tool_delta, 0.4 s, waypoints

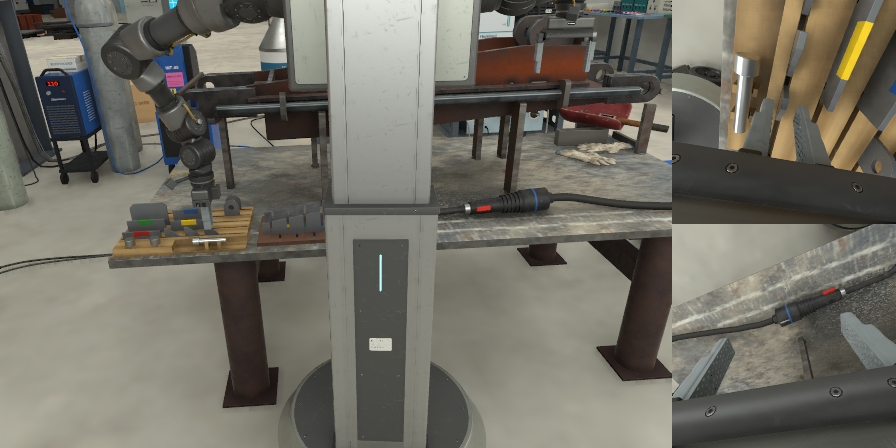R 569 215 1362, 0 100 0, -100 0 8, 110. L -391 615 1355, 0 100 0, -6 0 100, 22. Base. Camera 678, -1 42 91, 100 4 0

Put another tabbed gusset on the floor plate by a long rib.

R500500500 L499500519500501500478 B500500500
